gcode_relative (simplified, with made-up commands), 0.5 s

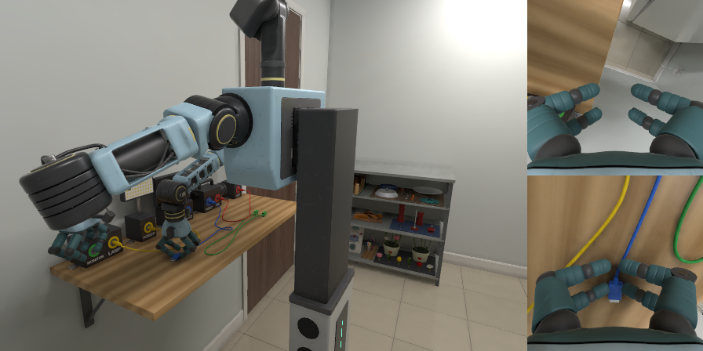R 343 76 -2, 4 -10 -99, -93 -36 0, 8, tips 19 -12 109, 19 12 109, -19 15 111, -19 -15 111. L 383 348 101, -1 0 -100, -36 93 0, 34, tips 19 25 109, 19 -25 110, -19 -25 110, -19 25 110. Base. Camera -348 733 472, 49 -84 -22, -86 -51 0

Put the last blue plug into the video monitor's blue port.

T1 G91 G1 X27.3 Y-28.6 Z56.8 A0.1 B0.0 C-17.5 S7.5
T1 M100 (middle) 0.0 -3.0 -2.8
T1 M100 (ring) 0.0 2.5 -2.4
T2 G91 G1 X0.0 Y0.0 Z0.0 A0.0 B0.0 C0.0 S34.2
